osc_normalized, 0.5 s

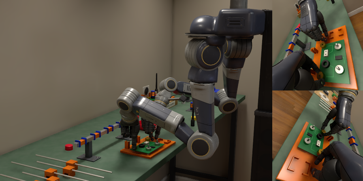R 363 -17 30, 0 0 -100, 23 97 0, 2, tips 15 34 124, 16 59 125, 6 43 73, -10 40 64, -21 40 58. L 379 133 38, 0 0 -100, -45 90 0, 7, tips 17 -31 124, 15 -62 126, 6 -45 63, -10 -43 56, -22 -41 51. Base. Camera -312 1389 533, 47 -86 -19, -88 -48 1

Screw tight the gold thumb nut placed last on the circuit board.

[0.032, 0.182, 0.240, 0.001, 0.011, -0.355, 0.62, 0.000, -0.042, -0.001, 0.003, 0.036, -0.002, 0.000, 0.000, 0.006, 0.000, 0.000, 0.007, -0.002, -0.003, 0.006, -0.013, 0.003, 0.026, 0.000, 0.001, -0.013, 0.64, 0.008, 0.098, 0.014, -0.010, -0.101, 0.012, 0.000, 0.001, 0.019, 0.002, 0.000, 0.021, 0.001, 0.012, 0.013, 0.000, 0.000, 0.000]
